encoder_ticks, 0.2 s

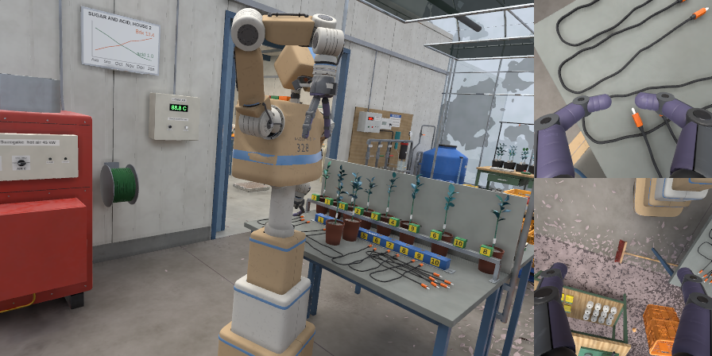R joints -4 147 32 109 -83 59 42, 274 -365 582, 0 0 -100, 0 100 0, 126, tips 0 -74 146, 0 74 147. L joints -39 51 -60 126 10 -97 -74, -130 364 97, -39 42 -82, 74 67 -1, 24, tips 0 21 130, 0 -20 131. Torso joints 678. Base. Camera 648 -1255 625, -49 85 -18, 85 52 9
1998,3717,2412,3286,1099,2725,2530,126,0,-74,146,0,74,147,1604,2629,1369,3476,2167,940,1205,24,0,21,130,0,-20,131,678,0,0,2048

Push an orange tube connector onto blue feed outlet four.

1998,3717,2411,3286,1099,2725,2530,126,0,-74,146,0,74,147,1625,2547,1415,3406,2184,881,1121,24,0,21,130,0,-20,131,678,0,0,2048
